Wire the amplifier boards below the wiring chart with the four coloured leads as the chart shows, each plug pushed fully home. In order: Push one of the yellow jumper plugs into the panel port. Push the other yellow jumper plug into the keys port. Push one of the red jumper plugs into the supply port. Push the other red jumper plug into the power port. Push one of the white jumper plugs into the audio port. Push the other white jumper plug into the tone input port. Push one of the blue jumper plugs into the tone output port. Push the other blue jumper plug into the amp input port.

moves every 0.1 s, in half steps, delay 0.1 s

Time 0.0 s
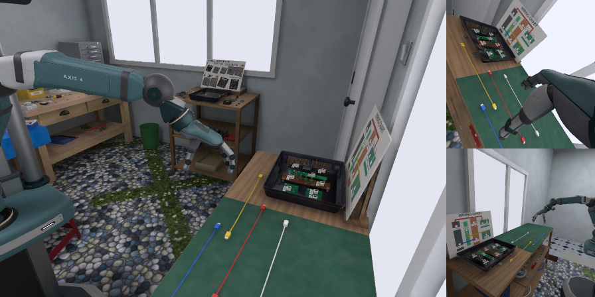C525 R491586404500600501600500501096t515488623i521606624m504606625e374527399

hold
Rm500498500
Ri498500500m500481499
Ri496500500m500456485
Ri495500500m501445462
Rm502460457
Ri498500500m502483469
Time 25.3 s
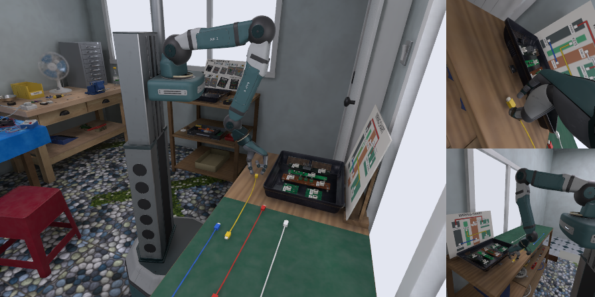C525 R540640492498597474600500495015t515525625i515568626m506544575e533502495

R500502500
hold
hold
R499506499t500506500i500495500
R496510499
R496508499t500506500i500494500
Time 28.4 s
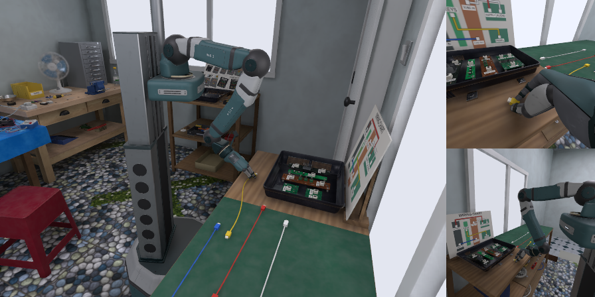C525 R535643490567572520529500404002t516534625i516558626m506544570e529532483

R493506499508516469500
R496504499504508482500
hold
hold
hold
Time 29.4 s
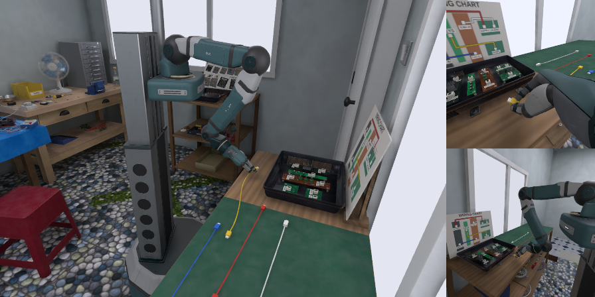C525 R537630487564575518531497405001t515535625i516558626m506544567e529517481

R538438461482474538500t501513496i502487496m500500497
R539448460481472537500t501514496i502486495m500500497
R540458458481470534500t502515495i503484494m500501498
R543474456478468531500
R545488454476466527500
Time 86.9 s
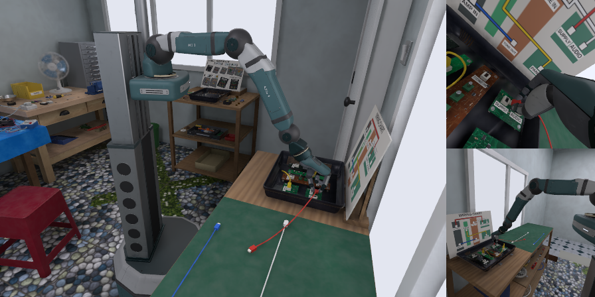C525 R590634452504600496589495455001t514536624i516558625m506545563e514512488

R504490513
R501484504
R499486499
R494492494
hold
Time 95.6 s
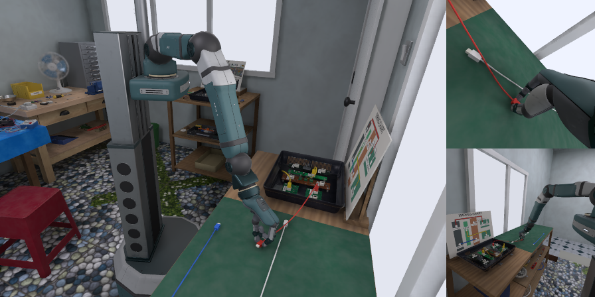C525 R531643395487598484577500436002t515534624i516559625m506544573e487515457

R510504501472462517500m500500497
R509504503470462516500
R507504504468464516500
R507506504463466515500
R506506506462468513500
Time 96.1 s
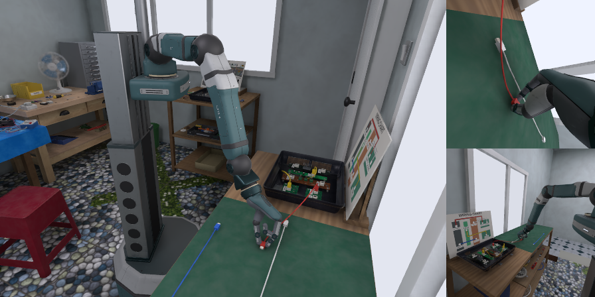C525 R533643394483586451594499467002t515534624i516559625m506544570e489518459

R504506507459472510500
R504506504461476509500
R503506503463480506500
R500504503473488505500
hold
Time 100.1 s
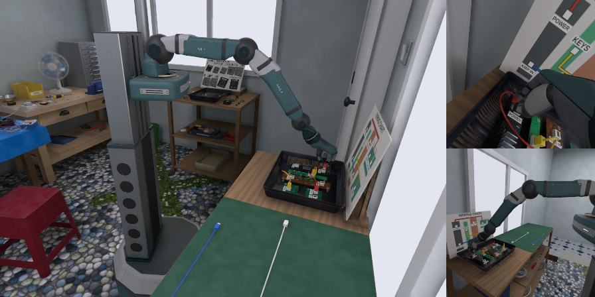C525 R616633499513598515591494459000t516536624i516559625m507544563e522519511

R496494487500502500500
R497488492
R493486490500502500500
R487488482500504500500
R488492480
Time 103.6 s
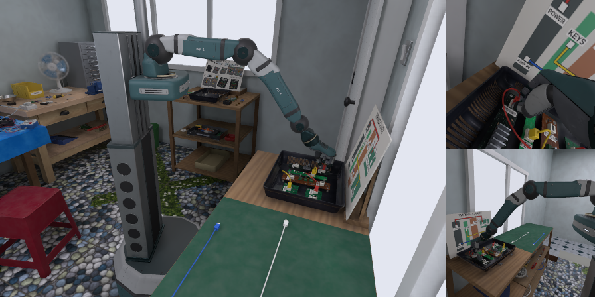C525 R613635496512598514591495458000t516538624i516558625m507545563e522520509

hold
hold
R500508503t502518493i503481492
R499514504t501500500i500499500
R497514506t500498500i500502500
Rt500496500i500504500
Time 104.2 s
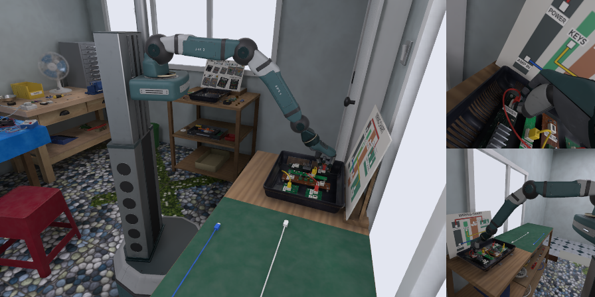C525 R613636496512598514591495458001t515537624i515561626m507545563e522521509

R499502501t500489500i500508499m500500502
R499494501t500489500i500508499m500498506
R500472500t500493501i500507500m500499504
R499446496i500501500m499500506
R484424476497500500500i500498500m499500506
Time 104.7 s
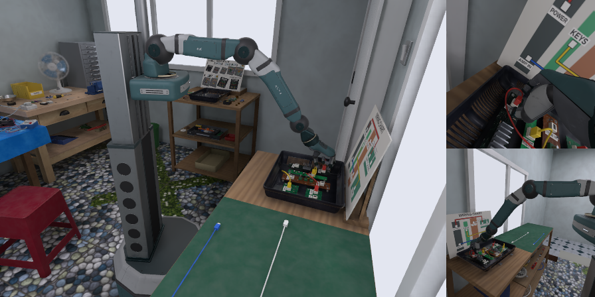C525 R613634497511598515591496458016t515526624i515570625m507544567e522518510

R464418454494500503500
R441444426490500507500
R425476405487502507500m500500502
R420494396487502507500
R418498392486502509500
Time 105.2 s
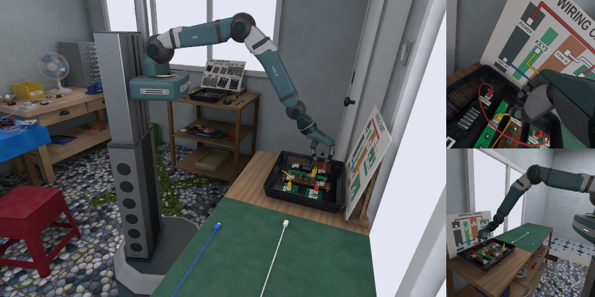C525 R601619481509599507590495458016t515526625i516569625m506543573e517499502

R417498391487502510500
R417498391487504510500
R415498389487504510500
R415498389487504510500
R415498389489504511500
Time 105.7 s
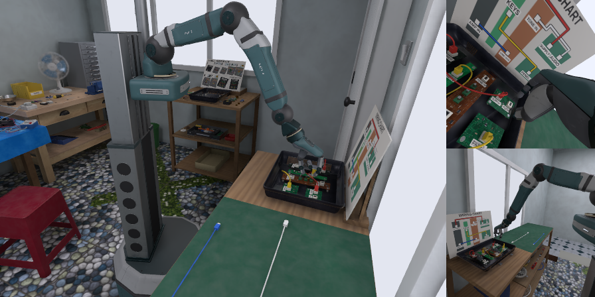C525 R579618451501600495590497456015t515526625i516569625m506543574e509493487

R417506393489504511500
R425528402490504510500
R435550417492504509500
R454554441494502506500
R471546464494502503500
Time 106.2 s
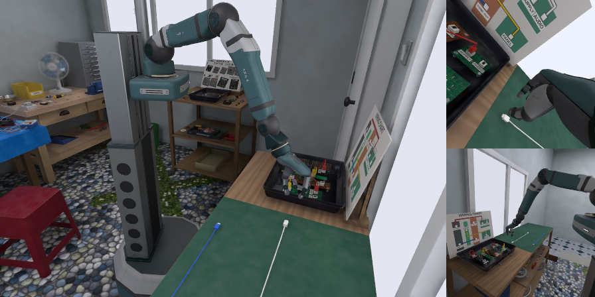C525 R559623424491599486588501452015t515526625i516569625m506543574e500496474

R486526483
hold
R499500499
R499500499500500500500
R499502499
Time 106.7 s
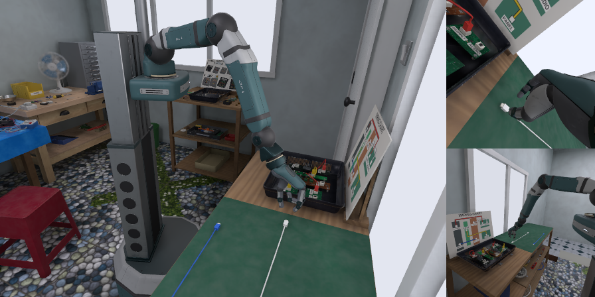C525 R555630419490598483588501452015t515526625i516569625m506543574e499502470

R497516494499498501500
R497534489496496501500
R497546486
R496548487496498501500
R497538492
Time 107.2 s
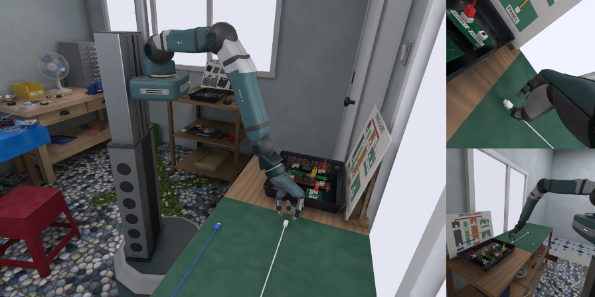C525 R554639417489598481589501454015t515526625i516569625m506543574e500511468

R500526497
R500512500
hold
hold
hold
R500502503t500506500i499497501
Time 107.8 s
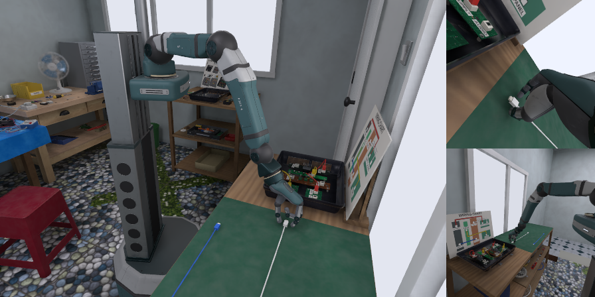C525 R554642416489597480589500454015t515526625i516569625m506543574e500514468

hold
R497502503t500506500i500495500
Rt500505500i501493500
R500500500500500500500t500505500i501493500
Rt500505500i500493500
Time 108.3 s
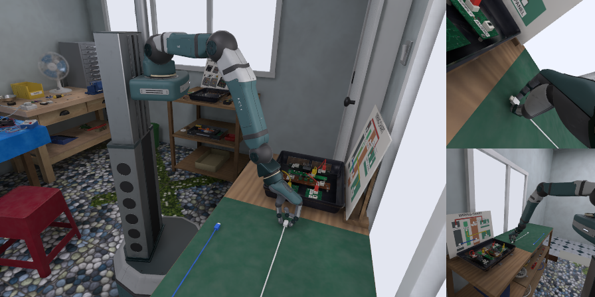C525 R554642417490597480589500454004t515534625i516562626m506544574e500514468

R500502500t500505500i501493500
Rt500503499i500495499
R500502500501502499500t501504498i501495498m500500498
R500502497508514494500m500500497
R501502493517528488500m500500497
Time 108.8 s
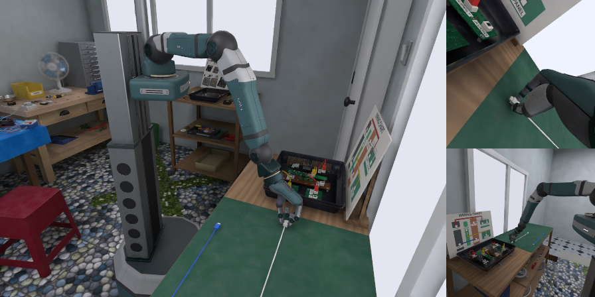C525 R554642416491598483587499450002t515535625i516559626m506544573e500514468

R504500490522536486500t500504499m500500497
R504500490522540483500
R503500489522542480500
R501500490520542477500
R500502489518542476500
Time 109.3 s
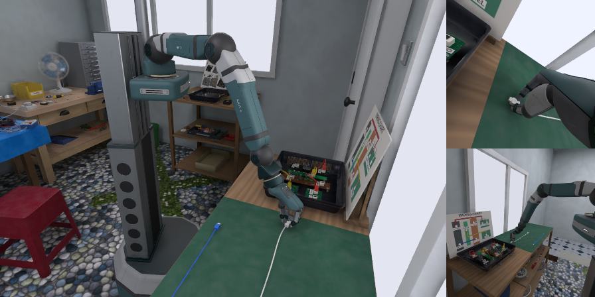C525 R556642415506600505562500422002t515534625i516558626m506544570e498516466

R498502490517540474500
R498502490515540473500
R497502492514538472500
R496504493511538469500
R496504493508536466500
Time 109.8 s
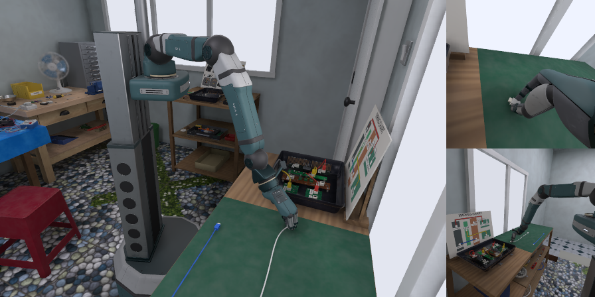C525 R556643413535593511529501404002t515534625i516558626m506544570e497518465

R494506494507534465500
R493508496505532460500
R494508497502530458500
R494510497501526459500
R494510497500522460500
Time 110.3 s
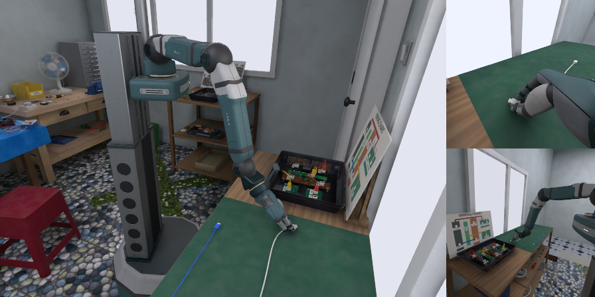C525 R556643411568573500500501400002t516534625i516558626m506544570e496525464

R496508499498516465500
R497506500498508479500
hold
R499502499500500500500
hold
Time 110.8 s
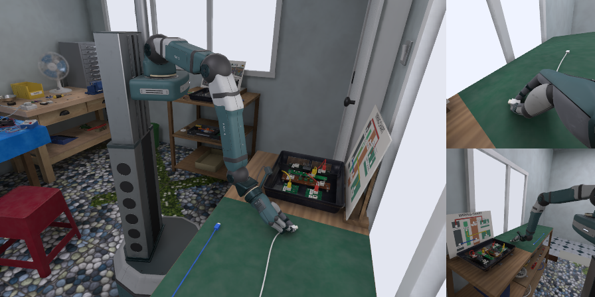C525 R556643411579561494492501400002t516534625i516558626m506544570e495530464

R500498500t500507498m500500499
R501476499499496510500t500511496i501492497m500500498
R506450500499490518500t501514495i502489496m500500497
R513434507497484528500t501512496m500500497
R521430515495476534500t501506498i501493498m500500497
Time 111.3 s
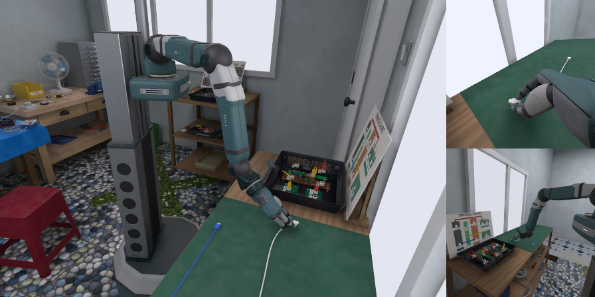C525 R556637411574568497496500400000t515536624i516559626m506544568e496523464

R529436522495470537500t501507498i501492497m500500497
R534444525495468537500t501509498i501490497m500500497
R537450528493466535500t501511497i502489497m500501498
R537456531492464534500t501510497i501491497m500501498
R537470534489462531500t501511496i501489496
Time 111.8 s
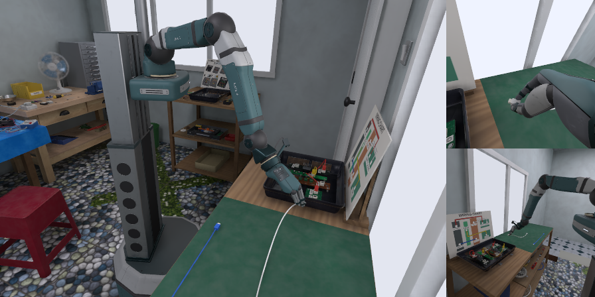C525 R563622418546588509526497403001t515536624i516559626m506545564e498502469

R540484536486460528500t501513496i501488496
R541492538483460526500t500508498i501492498
R541496538483460523500t500507498i501494498
R540500539483460523500m500500501
R541502541482460521500
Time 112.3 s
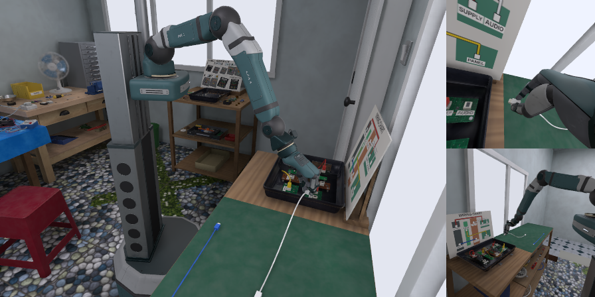C525 R573619428517598507564494423001t515536624i516559626m506545563e503498476

R543512542482458519500
R543526542482460516500
R540542539483464512500
R534554534486470509500
R521550521490484504500t501507498i501492498
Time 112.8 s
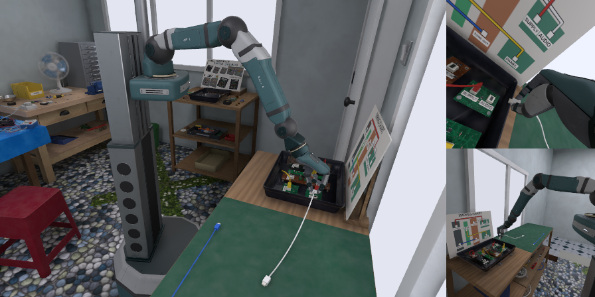C525 R582626437503600494586495449001t515536624i516559626m506545564e508504481

R510540507497494500500t501509497i501491497
R504528504t501507498i501492498
R503520506t501506498i501493498
R504510510
R504504513500498500500
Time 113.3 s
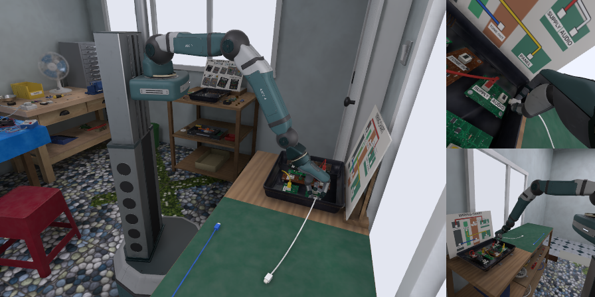C525 R585635440502600492588494454002t515536624i516559626m506545564e511514482

R506496514
R507490515500496500500
R509492517
R507496515500498500500
R504490510
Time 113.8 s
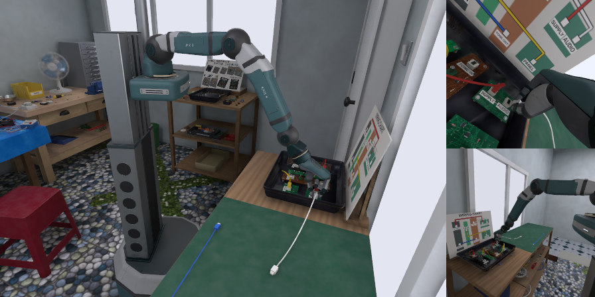C525 R587634444502600492590494456002t515535624i516559626m506545564e512512484

R501484504
R499486499
R494492494
R494496494
hold
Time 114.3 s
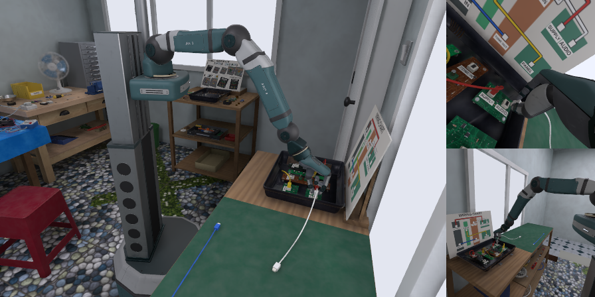C525 R586631444502600492590494456002t515535624i516559626m506545564e511509484

hold
hold
R503502508t500506499m500499501
R504504516500498500500t500505499i501494498m500499502
R504506513
R504508504i501495499m500500502
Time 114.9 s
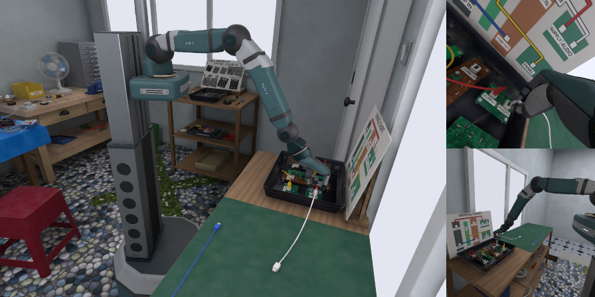C525 R587631446502600492590494457001t515535624i516559626m506544565e512510485

R504508501t501505499m500500502
R503506503t500504499
R501504507500498500500
R501504507m500500501
Rt501505498i501494498
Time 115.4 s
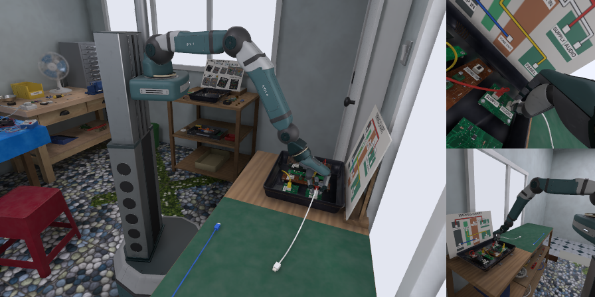C525 R587633447503600492590494458001t515535625i516559626m506544567e512511485

Rt501506498m500500499
Rt502507498i501493498
Ri501492497m500500498
R500502500t502512497i502488496
R499508499t503523491i504477490
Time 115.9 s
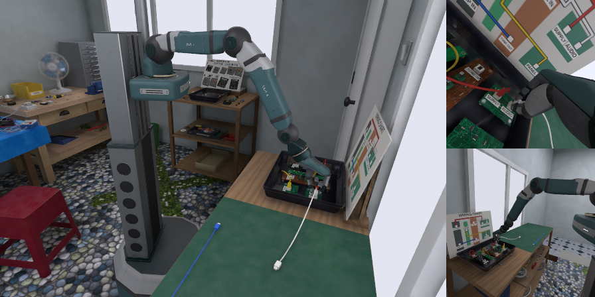C525 R587633447503600492590494458001t515535624i516558625m506544566e512511485

R497512500t504533484i506468483m500500499
R497514500500500500500t505536481i507465480m500501498
R496518499
R496518499
R496520499m500500499
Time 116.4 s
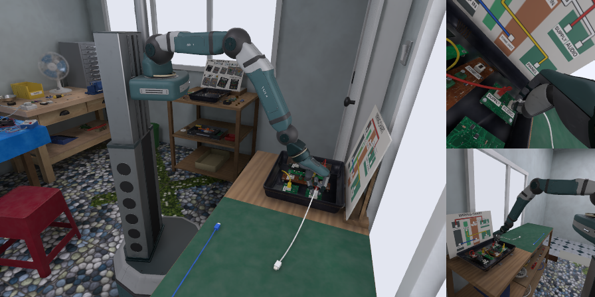C525 R587634446503600491590493458000t515538624i516558625m506545564e512512485

R497520500
hold
R496516499
R496518496
R494520497
R494520497
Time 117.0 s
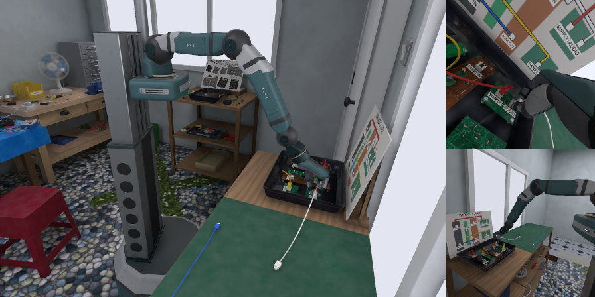C525 R587635447503600491590493458000t516538624i516558625m506545563e513513485

hold
hold
R497508497t502518493i503480492
R496512496t500499500i500499500
Rt500498500i500502500
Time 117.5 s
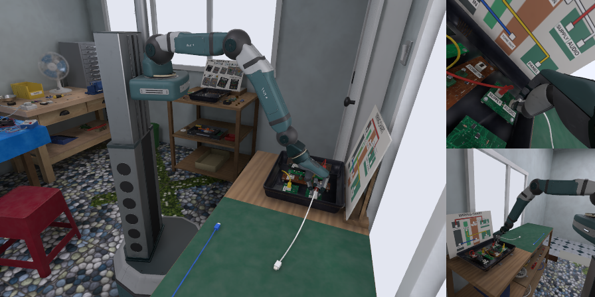C525 R587635447503600491590494458000t516537624i516559625m506545563e513513485

R494510497t500497500i500504500
R497502500500500500500t500489500i500508499m500500502
R497494500t500489500i500509499m500501505
R500474500t499493500i499508499m500499507
R500452497i499502500m500498510
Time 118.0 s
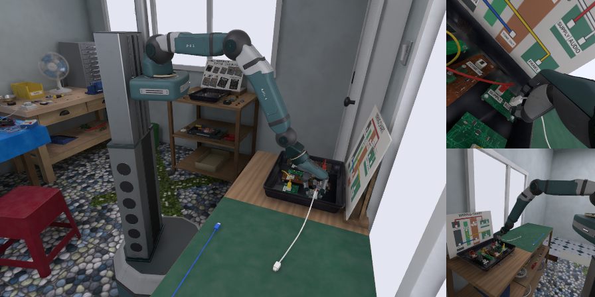C525 R586634446503600491590494458017t516526624i515570625m507545568e512511485

R491430486499502501500i500498501m500498506
R477420469t500500501
R457442438496506504500i500498500
R440472410494508506500
R431490399494510509500
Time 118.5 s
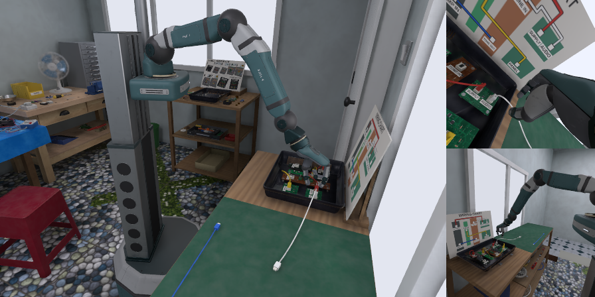C525 R579619436501599489589494455015t515525625i515568626m507543574e508499483

R428496396494510509500
R428498396493508507500
R427498398493508507500
R428496396493508507500
R428498396494508509500
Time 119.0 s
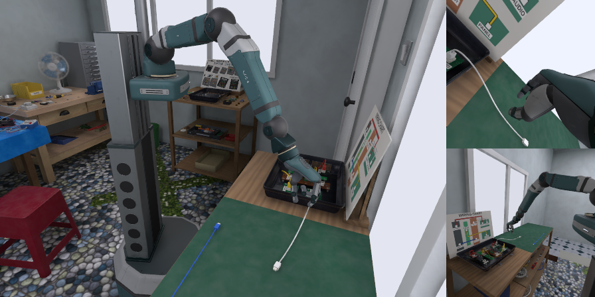C525 R559618405492598483585498447015t515526625i515568625m507543574e496499468

R430502398494508509500
R430512400494506509500
R438534414493504507500
R450552431493502504500
R466552452494500503500
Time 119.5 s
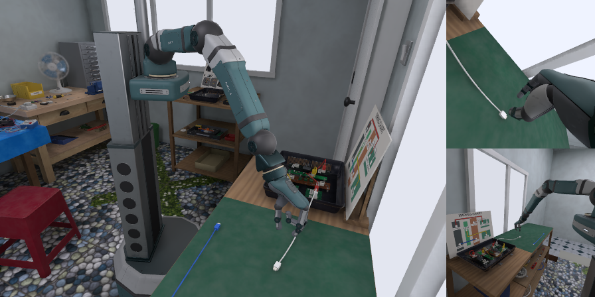C525 R543623383484597479582501443015t515526625i515568625m507543574e489508459

R480540472494500503500
R490522487
hold
hold
hold
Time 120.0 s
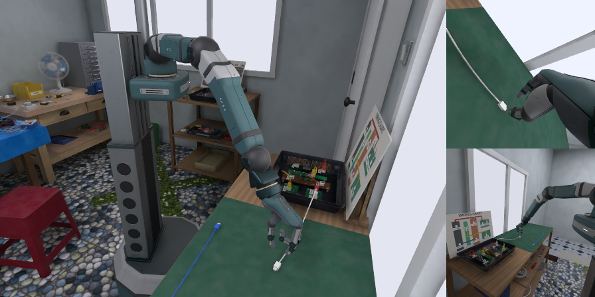C525 R539630377483596476582501443015t515526625i515568625m507543574e486518456

R500500500500500500500
hold
R500510500
R501526499
R503540497
R501548496
R500544497
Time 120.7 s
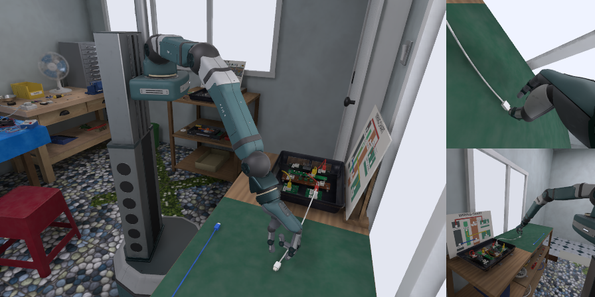C525 R539635376483596477582501443015t515526625i515568625m507543574e486524456

R500532497499500499500
R499518499
hold
hold
hold
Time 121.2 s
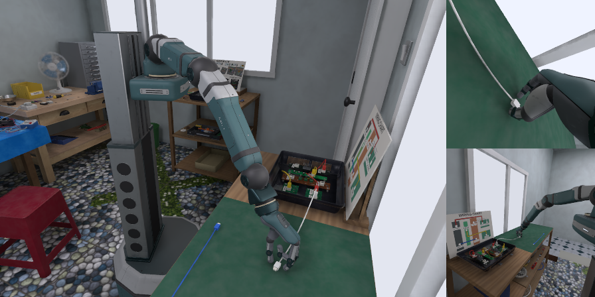C525 R539642376483596476582500443015t515526625i515568625m507543574e486532457

hold
hold
R503500500
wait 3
R496500501t500506500i500495500
R493502501500502500500
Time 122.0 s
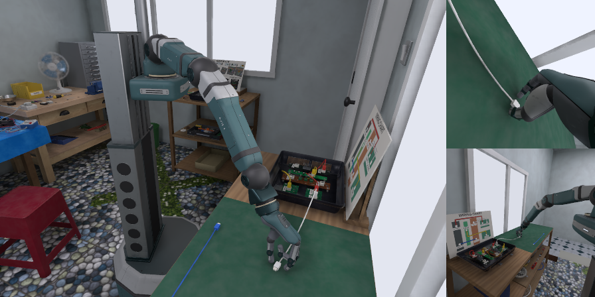C525 R540642376483596476582500443015t515526625i515568625m507543574e486533457

R494502500t500506500i500495500
Rt500505500i501495500
Rt500505500i501495500
Rt500506500i501495500
Rt500506500i500495500
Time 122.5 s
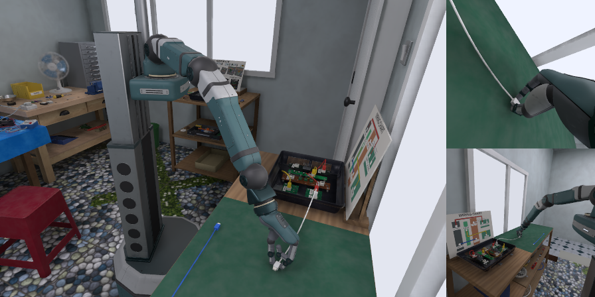C525 R539642376483596476582500442003t515534625i516560626m507543574e485532457

Rt500504499i500497499
R501502501499498501500i500496498m500500498
R501502501492488506500m500500497
R504502501482478510500t501504498
R507504501476470513500m500500498
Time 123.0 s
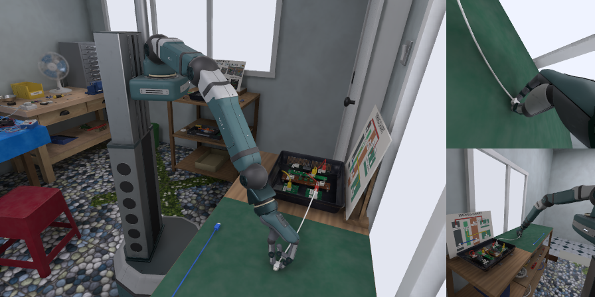C525 R539643376482593468586500450001t515535625i516559625m507543571e486532457

R506504503472468514500
R504504504468470513500
R506506506465470513500
R506506506463474512500
R504506504463476509500
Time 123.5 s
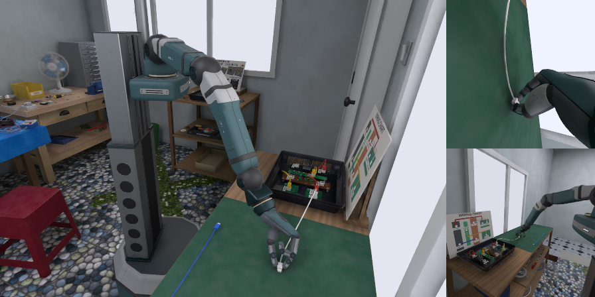C525 R541643376485576437597500476001t515535624i516559625m507543570e488532458

R501506504465480507500
R501506504469486506500
R501504501483492503500
hold
hold
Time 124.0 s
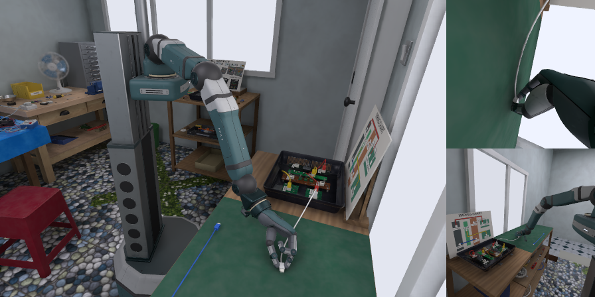C525 R541643376490560421599500487001t515535624i516559625m507543570e488536459

hold
R500472500508504497500t501506499i501495499m500500498
R504444504518508496500t501507498m500500497
R522426529525508494500t500508498i501493498m500500497
R542422560531506491500t500509497i501491497m500500497
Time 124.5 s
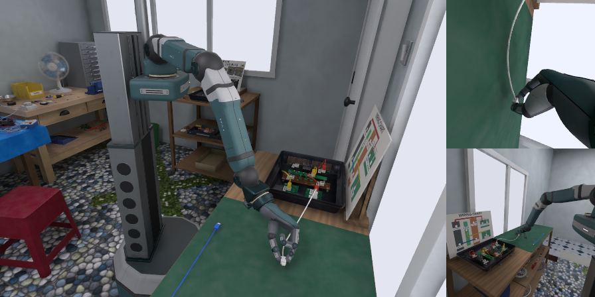C525 R543634379489569429599499483001t515536624i516559626m507543568e490523459

R556424583532504493500t501510497i502490497m500500497
R565432594532504493500t502511496i502489496m500500497
R568440600532504493500t502512496i502487496m500501498
R568448602531504494500t502514496i502486495m500501498
R572464607531506491500
